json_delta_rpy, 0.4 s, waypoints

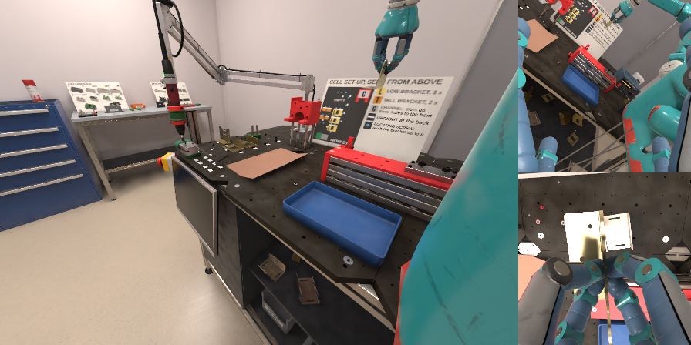R 278 -710 1149, 4 -30 -95, -67 70 -25, 0, tips 0 -5 121, 7 0 122, 0 8 121, -5 0 123. L 383 176 1175, 0 -100 1, 0 1 100, 126, tips 0 73 123, 73 0 123, 0 -73 123, -73 0 123. Base. Head -46 28. Camera 140 -66 1116, 62 -64 -46, -72 -70 0

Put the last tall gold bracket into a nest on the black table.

{"right": {"position": {"x": 0.0, "y": 0.1, "z": 0.4}, "thumb": {"thumb_x": -2.0, "thumb_y": 28.9, "thumb_z": -27.8}, "index": {"index_x": -36.0, "index_y": 0.0, "index_z": -36.0}, "middle": {"middle_x": -3.0, "middle_y": -35.0, "middle_z": -35.0}, "ring": {"ring_x": 38.0, "ring_y": 0.0, "ring_z": -44.0}}, "left": {"position": {"x": 0.1, "y": 0.1, "z": 0.0}}, "base": {"forward": 93.7, "left": -0.7, "turn_left": -1.5}}
